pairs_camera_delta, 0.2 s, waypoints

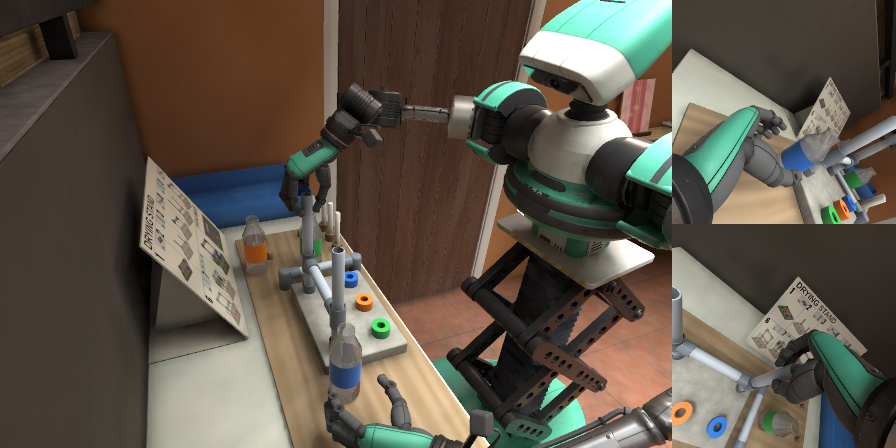R -58 -32 814, -5 84 54, -94 15 -32, 19, tips 15 27 124, 24 60 125, 7 63 125, -10 41 60, -22 40 55. L 36 259 643, -35 -41 84, 94 -17 31, 68, tips 15 -5 124, 21 -88 125, 3 -88 125, -13 -88 122, -27 -91 109. Camera 639, 1 -86 -51

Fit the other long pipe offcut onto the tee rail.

R: position x=+0 y=-15 z=-8 grip=+13 thumb thumb_x=+0 thumb_y=-8 thumb_z=+0 index index_x=+0 index_y=+11 index_z=+1 middle middle_x=+0 middle_y=+9 middle_z=+0 ring ring_x=+0 ring_y=+0 ring_z=+2 little little_x=+0 little_y=+0 little_z=+1 | L: position x=+0 y=+0 z=+0 grip=+1 thumb thumb_x=+0 thumb_y=+0 thumb_z=+0 index index_x=+0 index_y=+0 index_z=+0 middle middle_x=+0 middle_y=+0 middle_z=+0 ring ring_x=+0 ring_y=+0 ring_z=+0 little little_x=+0 little_y=+0 little_z=+0
